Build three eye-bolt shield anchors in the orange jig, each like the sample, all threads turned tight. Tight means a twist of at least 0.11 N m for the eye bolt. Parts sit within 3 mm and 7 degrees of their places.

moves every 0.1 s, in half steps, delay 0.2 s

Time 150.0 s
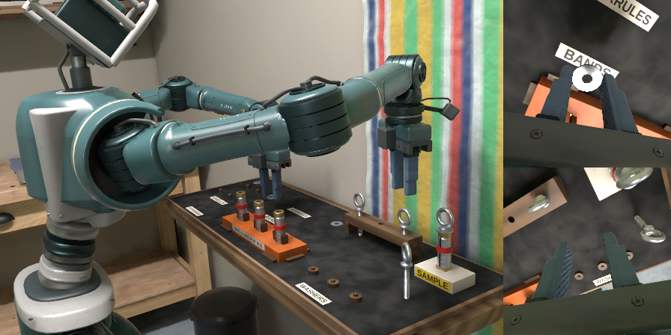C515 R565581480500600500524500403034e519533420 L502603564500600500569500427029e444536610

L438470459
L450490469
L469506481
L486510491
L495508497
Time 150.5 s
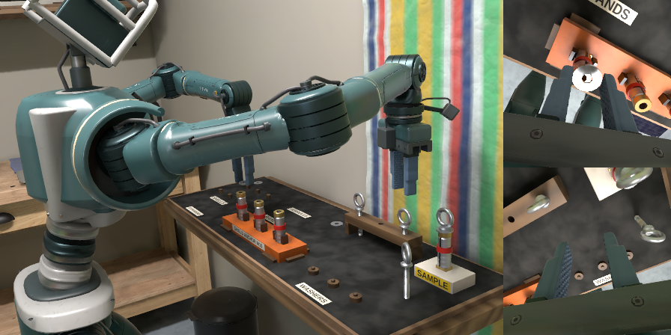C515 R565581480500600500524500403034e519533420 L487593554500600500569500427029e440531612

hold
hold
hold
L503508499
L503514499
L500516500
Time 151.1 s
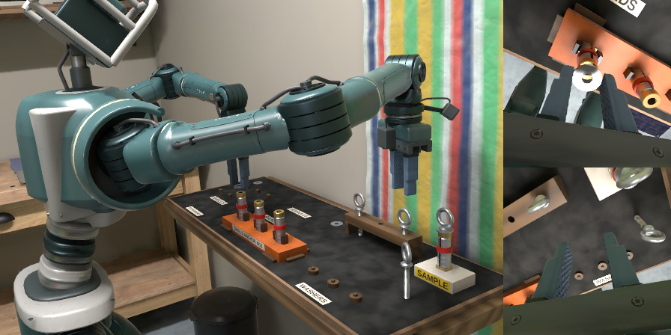C515 R565581480500600500524500403034e519533420 L486594553500600500569500427029e441532612

L500514500
L500510500
L500506500501500498500
L500504500
hold
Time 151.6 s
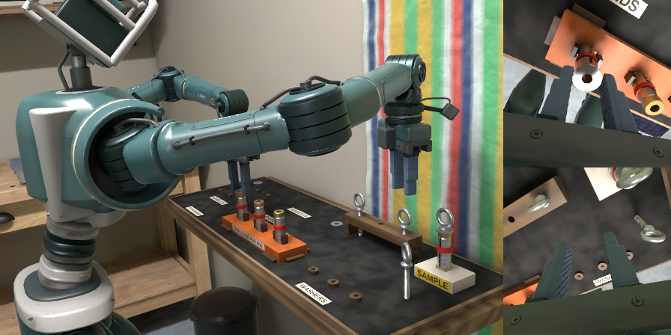C515 R565581480500600500524500403034e519533420 L486598553500600500569500427029e441534612

hold
L500500500500500500519
hold
hold
hold
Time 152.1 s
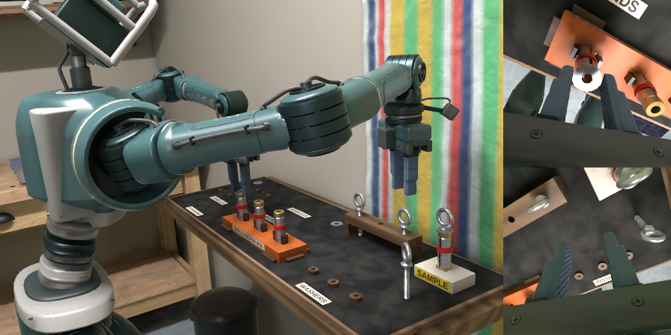C515 R565581480500600500524500403034e519533420 L486598553500600500569500427039e441534612

hold
hold
L502494501
L502482501
L519476498500496500500
L547476494500488500500
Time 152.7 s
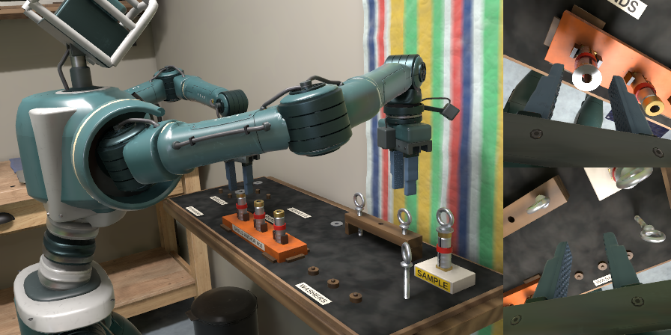C515 R565581480500600500524500403034e519533420 L486597553500600500569500427048e441533612

L576488490499480502500
L592508489500476500500e553502450
L599524488500474500500
L601530489500474500500
L601536489499474497500
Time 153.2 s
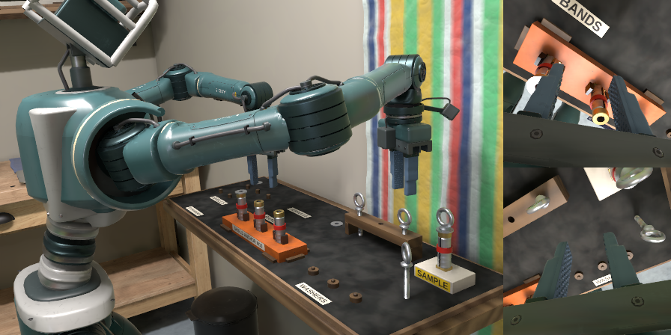C515 R565581480500600500524500403034e519533420 L506596551499600500580500441048e452533601

L598542490499474497500
L596546489501474498500
L594548490501476498500
L585548490501478498500
L570546494501482498500
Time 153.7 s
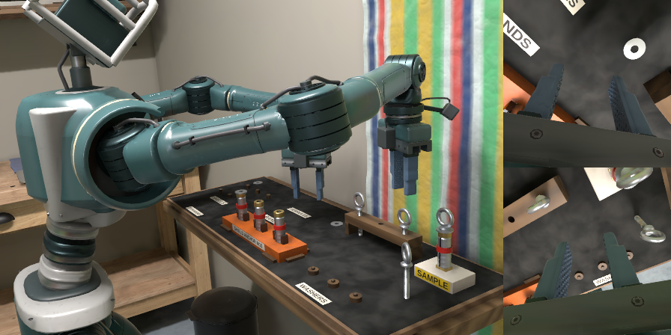C515 R565581480500600500524500403034e519533420 L532607548499600499592501461048e466543581

L549540495501488498500
L530532497501492498500
L513520500
L504510500
L502502501
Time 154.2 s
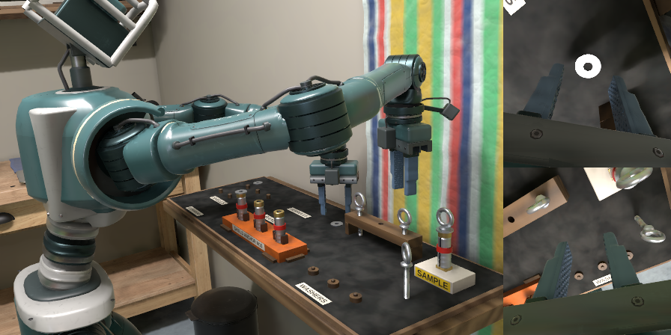C515 R565581480500600500524500403034e519533420 L543616547499600499596501472048e471552563

hold
hold
L500510500
L499518502
L500524500
L500524500
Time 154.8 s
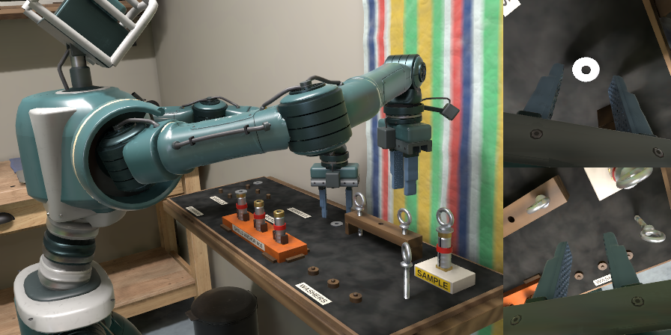C515 R565581480500600500524500403034e519533420 L543619547499600500596500471048e471553563

L498518499
L500510500
hold
L500502500
hold
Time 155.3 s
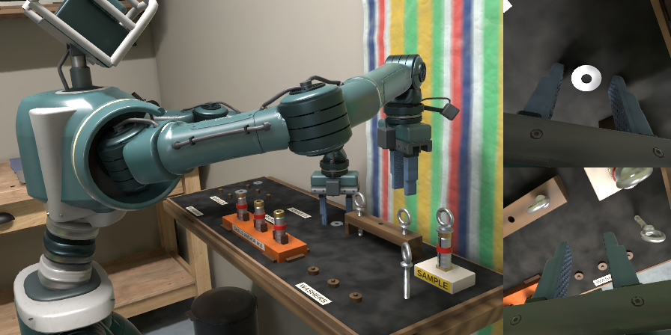C515 R565581480500600500524500403034e519533420 L543622547499600500596501471048e471555562

hold
L500502500500500500478
hold
hold
hold
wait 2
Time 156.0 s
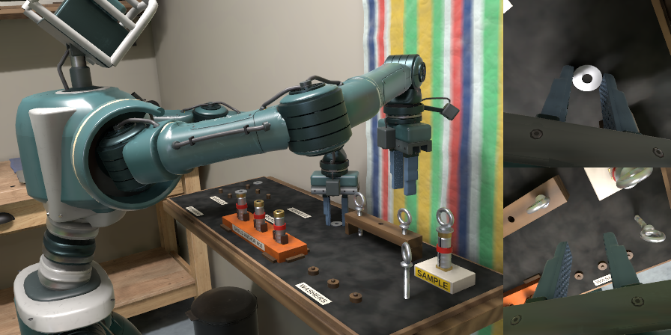C515 R565581480500600500524500403034e519533420 L543622547499600500596501471028e471555562

L500494500
L500482500
L488460497
L467440491
L444432486
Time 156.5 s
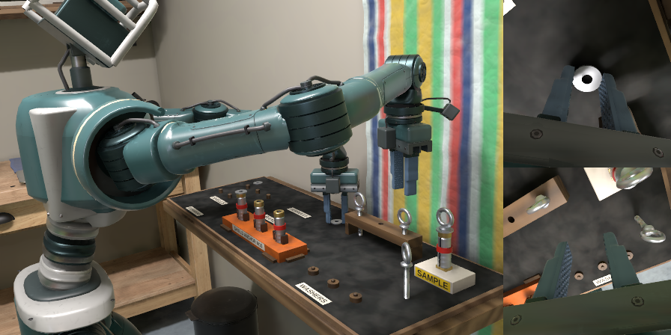C515 R565581480500600500524500403034e519533420 L542618546499600500596501471028e471552565

L424432479
L410438474
L404444473
L400450472e466452552
L399456471e469454541
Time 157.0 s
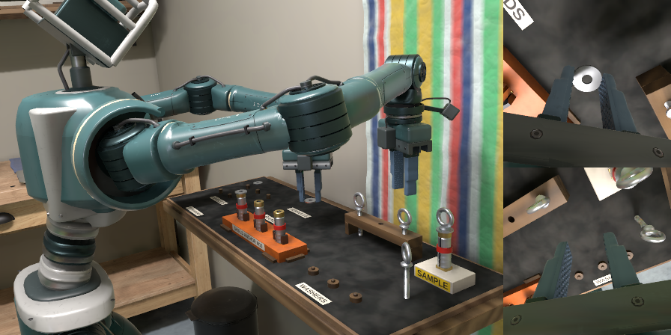C515 R565581480500600500524500403034e519533420 L522601541500600500596500471028e463538586

L405468472
L417478475
L435492482
L460504487
L481510493
